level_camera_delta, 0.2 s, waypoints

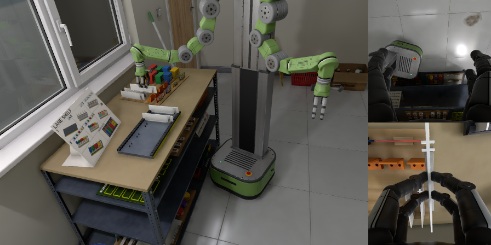R -358 813 1691, -1 100 0, -41 0 -91, 0, tips 18 -7 146, 18 7 146, -18 8 146, -18 -7 146. L 604 789 1184, 0 100 0, -39 0 -92, 126, tips 18 74 147, 18 -74 147, -18 -74 147, -18 74 147. Base. Camera 957, -6 56 83, 99 10 0

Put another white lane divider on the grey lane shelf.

R559495351499504500501t500514493i500480489m500480489r500521488 L500500500500501500500 B500500500
